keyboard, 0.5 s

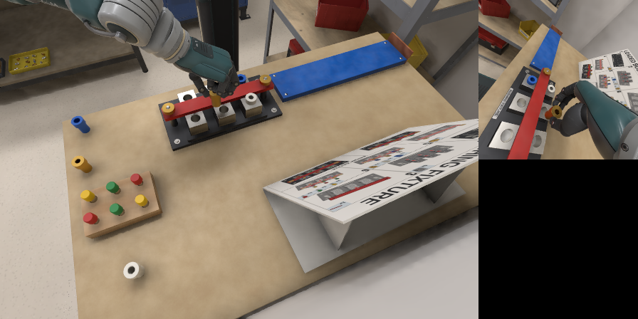R -53 412 382, 0 100 0, 98 1 18, 21, tips 15 29 124, 24 65 125, 6 65 125, -10 43 56, -22 41 51. Base. Camera 1386, 0 89 46, 100 0 0

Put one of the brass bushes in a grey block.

> d14 f15 w6 x15
